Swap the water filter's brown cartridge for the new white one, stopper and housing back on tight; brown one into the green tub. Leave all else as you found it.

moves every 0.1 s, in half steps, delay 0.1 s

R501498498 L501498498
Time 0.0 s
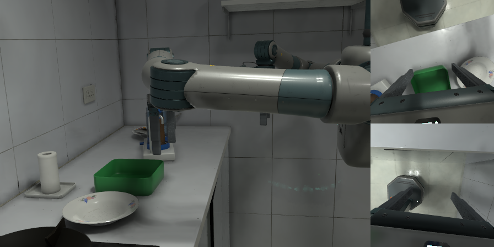C512 R574577611500600500528500596128e632537665 L481579536500600500472500404128e494521452

B501500497
B503500488
B506499475
B510499461
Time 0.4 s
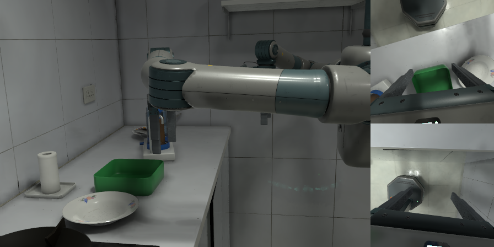C512 R575577613500600500530500595128e634537666 L481579539500600500470500405128e494521454

B513498450
B515498440
B517498432
B519498425
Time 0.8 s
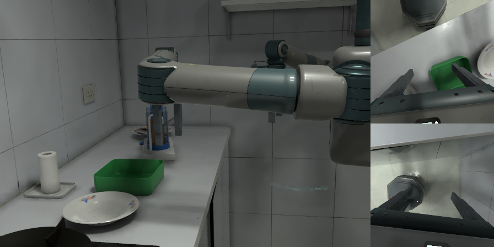C512 R591577624500600500547500589128e659537666 L485579569500600500454500411128e482521484

B520497420
L501498496 B520497418
B520497419
B519497421
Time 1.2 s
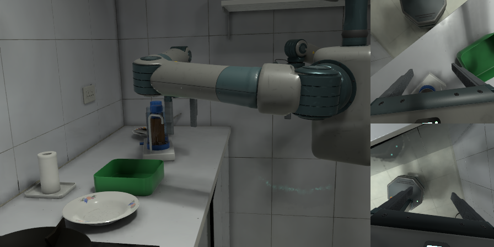C512 R614577635500600500565500576128e690537659 L499579604500600500435500424128e476521523

B518497426
B517498432
B515498441
B512498451
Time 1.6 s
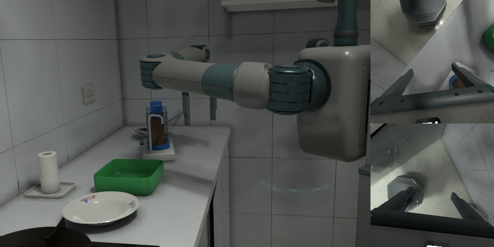C512 R633577639500600500578500563128e710537651 L514579629500600500422500437128e477521549

B509499464
B506500476
B503500489
hold
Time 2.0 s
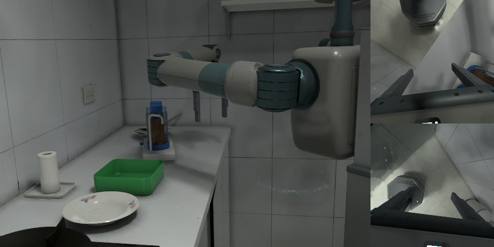C512 R644577640500600500584500555128e724537643 L524579642500600500417500445128e481521569

hold
hold
hold
L485486495500506500492
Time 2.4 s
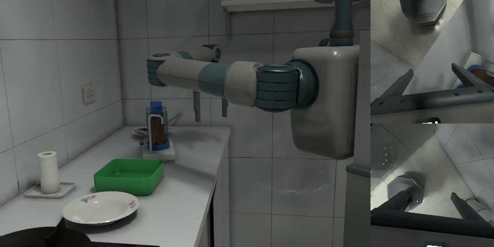C512 R644577640500600500583500555128e723537643 L524579642500600500417500445128e481521569

L468470493500514500477
L440444487500526500500
L420424483500538500484
L401412481500546500500
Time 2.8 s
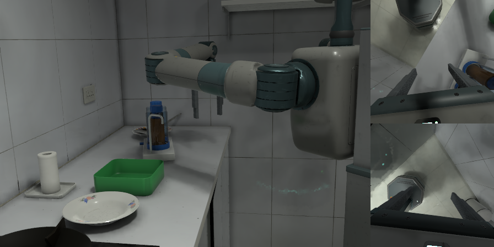C512 R644577640500600500583500555128e723537643 L519574641500600500413500452091e479519567

L391410480500550500490
L380418478500552500500e471460455
L374430477500552500493e472450451
L365444475500552500500e474450450
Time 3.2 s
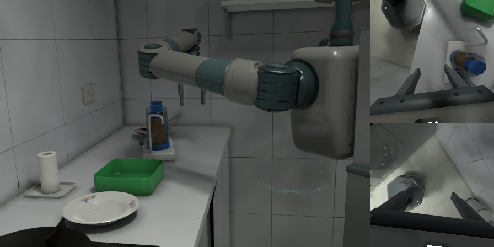C512 R644577640500600500583500555128e723537643 L500560638500600500402500479072e473512559

L361458474500552500496
L359470475500550502500
L363482474500548502500
L386494479500542502500
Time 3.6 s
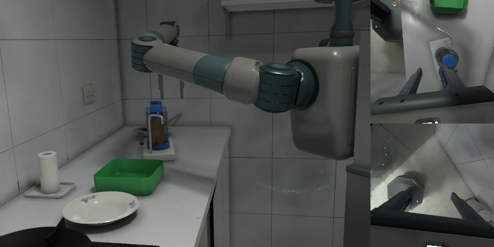C512 R644577640500600500583500555128e723537643 L479555635500600500400500506068e469507552

L414504483500540502500
L450506489500552502500
L474504494500574502497
L491500496500602500500e501504504
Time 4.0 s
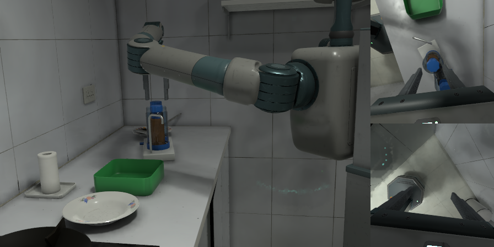C512 R644577640500600500583500555128e723537643 L468555633500600500404500527068e468508550

L497500497500624500500e501504504
L499498496500638500500
L499500496502644500500
L500498498502646500500e501506506
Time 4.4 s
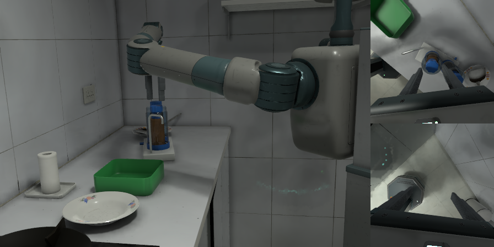C512 R644577640500600500583500555128e724537643 L468556633500600500438500579065e467509550

L500500498500648500500
L502498498500648500500
L502498498500648500500e503502505
L501498496500648500500
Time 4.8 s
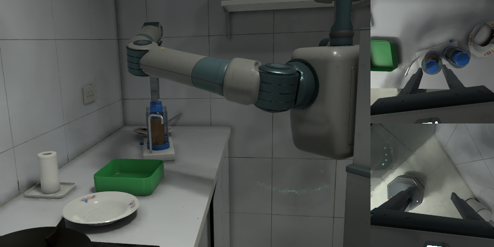C512 R644577640500600500583500555128e724537643 L468556633500600500511500599065e467510550

L499498496500646500500
L499498496500632500500
L499498496500614500500
L500498498500578500500e503502505
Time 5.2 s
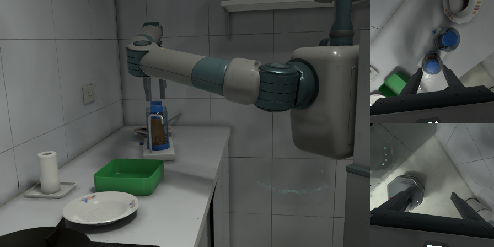C512 R644577640500600500583500555128e724537643 L468556633500600500576500565065e467511550

hold
hold
hold
hold
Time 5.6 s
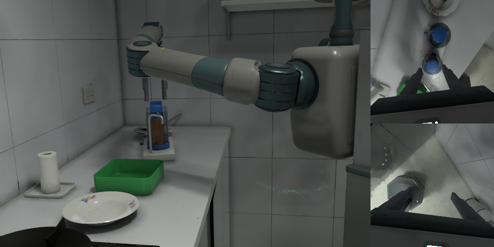C512 R644577640500600500583500555128e724537643 L468556633500600500590500543065e467511550

hold
hold
hold
L501498494
L501496494
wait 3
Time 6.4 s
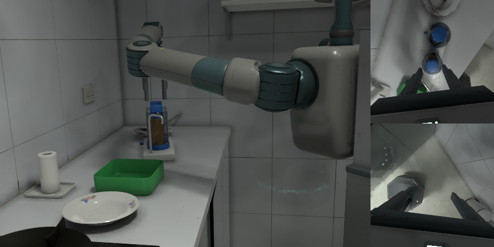C512 R644577640500600500583500555128e724537643 L468555632500600500590500543065e467511550

hold
L499514496500500500495
L499530496
L499550496
L499560496
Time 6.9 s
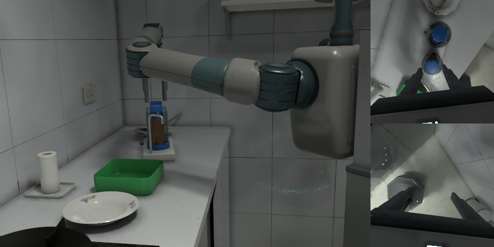C512 R644577640500600500583500555128e724537643 L468559632500600500590500543065e467512550

L499558496
L501544496
L501528496
hold
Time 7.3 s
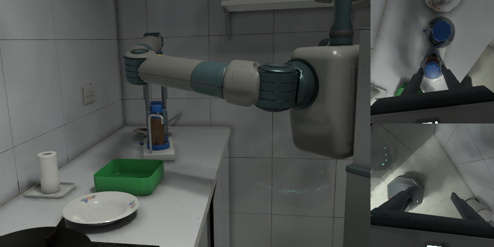C512 R644577640500600500583500555128e724537643 L468566632500600500590500543060e465517549

hold
hold
L500506498500500500460
L500506498500500500460
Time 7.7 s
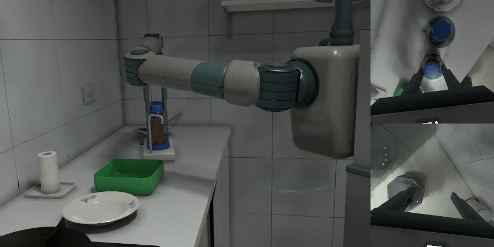C512 R644577640500600500583500555128e724537643 L468567632500600500590500543060e465517549

L500506498500500500460
L497506497500500500490
L497506497500496500490e502494500
L497506497500472500490e502494500
L497504497500440500500
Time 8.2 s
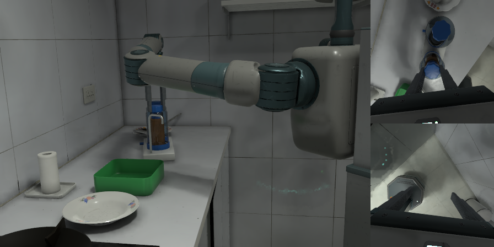C512 R644577640500600500583500555128e723538643 L468566632500600500590500543047e465516549

L497504497500400500500
L497504497500372500500
L497504497500356500500
L497502497500348500500e501502506
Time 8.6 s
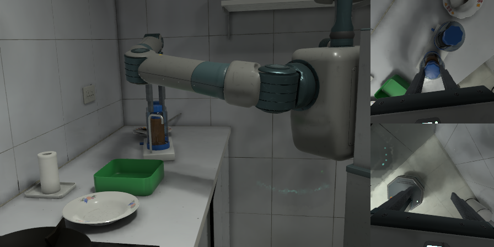C512 R644577640500600500583500555128e723538643 L468566632500600500560500580047e465516549

L497502497500348500500
L497500497500346500500e502492500
L497500497500346500500
L497498495500346500500
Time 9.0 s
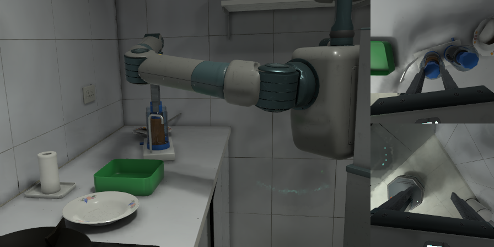C512 R644577640500600500583500555128e723537643 L468566632500600500495500600047e465516549

L497498495500348500500
L497496495500348500500
L497496495500348500500e502492502
L499496494500346500500
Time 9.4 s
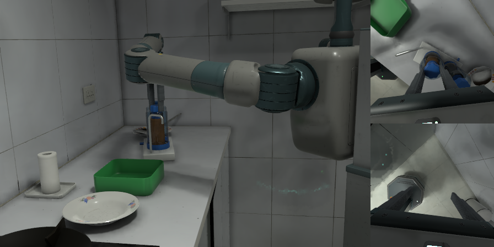C512 R644577640500600500583500555128e723538643 L468566633500600500419500558047e465516549

L498496492500346500500
L498496492500346500500
L498496492500346500500
L498496492500346500500e502492502
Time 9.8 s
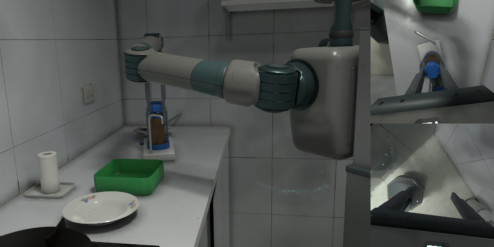C512 R644577640500600500583500555128e723537643 L468566633500600500400500492047e465515548

L501496494500346500500
L501496494500348500500
L501496494500348500500
L501496494500348500500e503496505
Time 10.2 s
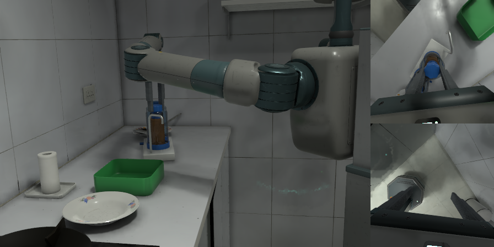C512 R644577640500600500583500555128e724537643 L468566633500600500437500422047e465514548

L501496494500348500500
L501496494500346500500
L501496494500346500500e503494503
L501496496500350500500
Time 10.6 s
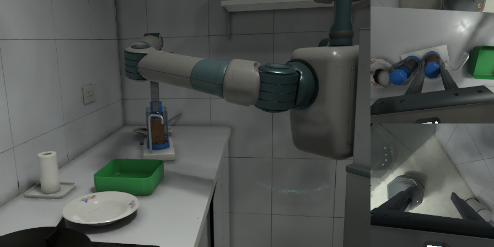C512 R644577640500600500583500555128e724537643 L468566632500600500521500402047e465513548

L501496496500364500500
L501496496500384500513
L501496496500422500500
L501496496500456500500
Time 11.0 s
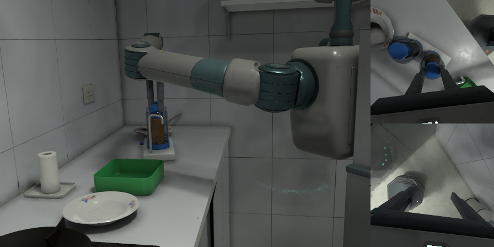C512 R644577640500600500583500555128e724537643 L468566632500600500575500434048e465513548

L500498498
L500498498500500500500
L500498498500528500500e505494503
L499498496500562500500
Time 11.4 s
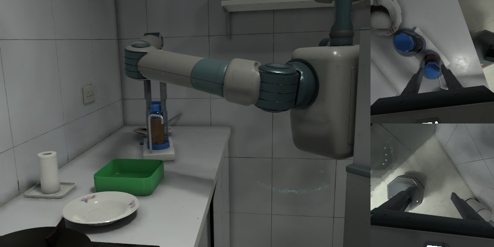C512 R644577640500600500583500555128e724537643 L468566632500600500586500450060e466513548

L499496496500598500500
L499494496500624500500
L500494498500640500500
L500496498500648500500e502506508
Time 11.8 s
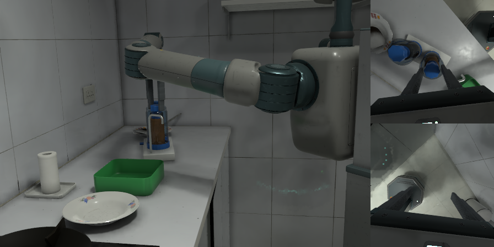C512 R644577640500600500583500555128e723538643 L468565632500600500559500419060e466512548

L500496498500650498500
L499498496500650500500
L499500496500650500500e503502503
L499500496500652500500
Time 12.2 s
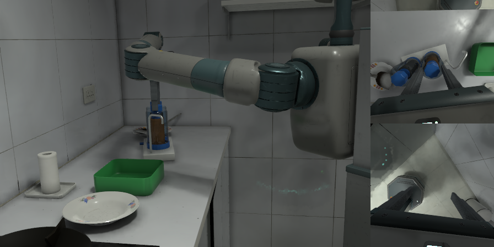C512 R644577640500600500583500555128e724537643 L468565632500600500476500403060e465513548

L500498498500652500500
L502496498500652500500
L502498498500652500500e502506508
L502498498500650500500
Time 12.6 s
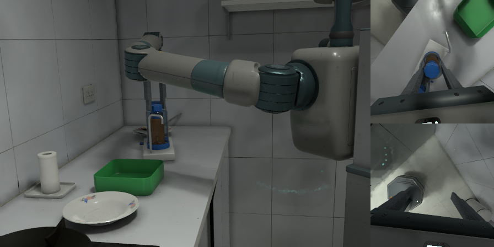C512 R644577640500600500583500555128e723538643 L468565632500600500419500442060e466514548

L499498496500650500500
L499500496500650500500e503502503
L499498496500652500500
L500498498500652500500
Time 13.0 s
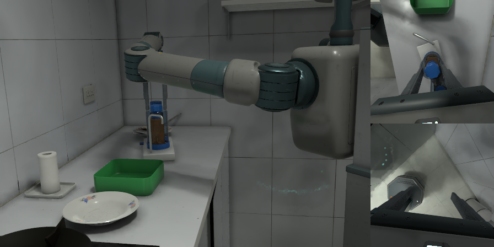C512 R644577640500600500583500555128e723537643 L468565632500600500404500527060e465514548

L500496498500652500500
L500498498500652500500e503502505
L499498496500650500500
L499498496500650500500
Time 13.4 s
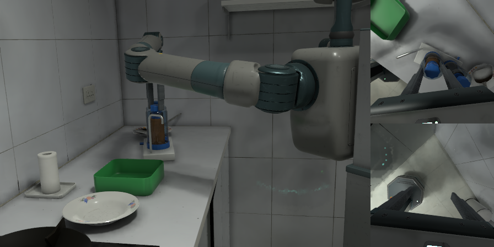C512 R644577640500600500583500555128e723538643 L468565632500600500444500583060e466515549

L501498496500650500500
L502500498500648500500e503502503
L502500498502636500500
L500498498502616500500
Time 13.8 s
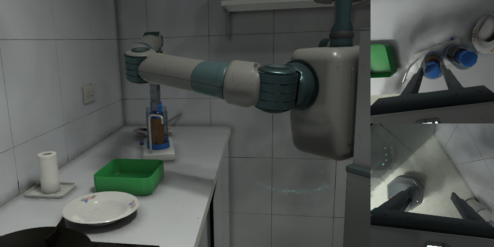C512 R644577640500600500583500555128e723538643 L468565632500600500529500596060e466515549

L500498498502580500500
L499498496500546500500
hold
hold
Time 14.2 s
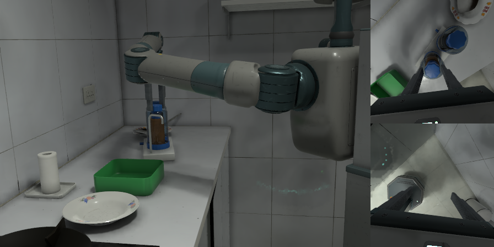C512 R644577640500600500583500555128e723538643 L468565632500600500565500576060e465516549

L500498498
hold
hold
L500498498500500500460
L500498498500500500460
